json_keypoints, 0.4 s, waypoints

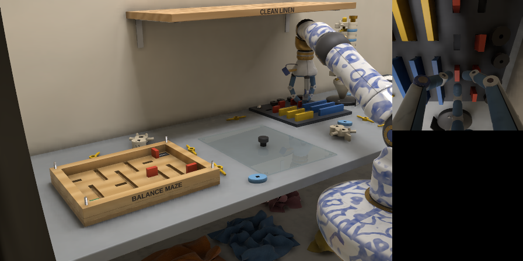R 624 -255 39, 0 0 -100, 84 -54 0, 21, tips 0 -19 146, 16 9 147, -16 9 147. Base. Camera -445 884 433, 80 -50 -32, -54 -84 -3
{"arm": {"points": [624.3, -255.1, 159.2, 607.0, -244.3, 39.2, 641.8, -266.5, 39.3], "thumb": [0.0, -18.9, 146.3], "index": [16.0, 9.4, 146.5], "middle": [-16.0, 9.2, 146.6]}, "base": [0.0, 0.0, 0.000]}

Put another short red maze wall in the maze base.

{"arm": {"points": [624.4, -255.0, 151.9, 612.7, -247.9, 31.9, 636.4, -263.0, 32.0], "thumb": [0.0, -12.3, 146.3], "index": [10.6, 5.7, 146.6], "middle": [-10.5, 6.3, 146.6]}, "base": [0.0, 0.1, 0.000]}
